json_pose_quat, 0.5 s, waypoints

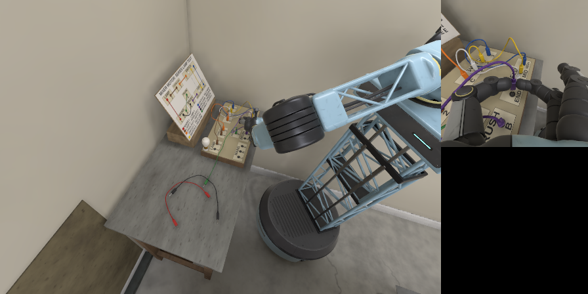R 373 -439 909, -25 -86 -44, -96 27 0, 6, tips 0 -18 158, 30 94 176, 0 12 159, -30 94 176. Base. Camera 820 333 1732, -20 -58 -79, -96 26 6
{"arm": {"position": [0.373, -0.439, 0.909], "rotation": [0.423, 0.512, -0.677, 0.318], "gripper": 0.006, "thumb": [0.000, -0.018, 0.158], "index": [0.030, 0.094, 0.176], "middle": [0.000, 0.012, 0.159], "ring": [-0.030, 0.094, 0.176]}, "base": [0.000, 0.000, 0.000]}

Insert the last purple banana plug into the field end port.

{"arm": {"position": [0.374, -0.440, 0.889], "rotation": [0.427, 0.513, -0.675, 0.316], "gripper": 0.000, "thumb": [0.000, -0.009, 0.154], "middle": [0.000, -0.001, 0.153]}}
